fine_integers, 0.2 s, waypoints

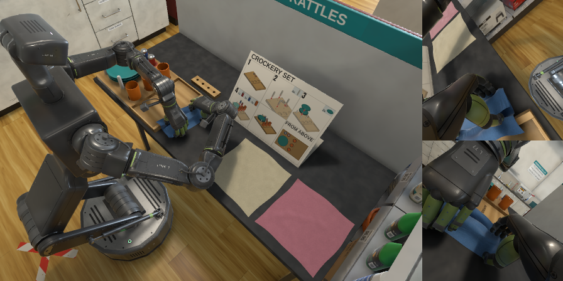R 481 -116 825, -3 34 -94, -5 94 34, 48, tips 15 17 124, 21 81 125, 4 80 125, -13 81 122, -28 83 109. L 345 -109 825, -3 35 -94, -7 93 35, 51, tips 15 -13 125, 21 -77 125, 4 -80 125, -12 -80 122, -27 -83 109. Base. Camera 21 -759 1753, 37 44 -82, 76 -65 0
48123,-11556,82512,894,-30706,-5459,4826,1533,1736,12400,2116,8076,12516,379,8047,12510,-1268,8090,12166,-2776,8265,10930,34471,-10877,82524,1086,-30725,-5533,5057,1513,-1267,12455,2098,-7691,12536,372,-7956,12509,-1245,-8043,12167,-2734,-8265,10911,0,0,0

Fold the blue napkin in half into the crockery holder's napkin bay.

48217,-13724,82027,875,-30704,-5447,5538,1430,972,12466,2120,8079,12514,383,8052,12506,-1251,8023,12135,-2766,8271,10927,34609,-12900,82023,1219,-30715,-5422,5304,1463,-1285,12444,2094,-8320,12510,378,-8102,12573,-1319,-7963,12218,-2807,-8227,10894,36,-36,-4
